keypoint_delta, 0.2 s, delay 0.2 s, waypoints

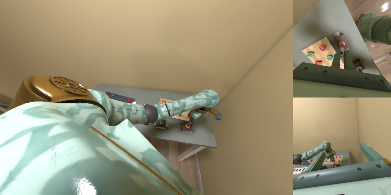R 435 241 -40, 7 7 99, 100 -1 -7, 110. L 284 552 285, 0 100 -1, -82 0 -57, 12. Base. Head 45 50. Camera 685, 0 77 64, 100 0 0

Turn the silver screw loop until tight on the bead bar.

R500500501 L500501500506499516494499484 B500499500 E499500
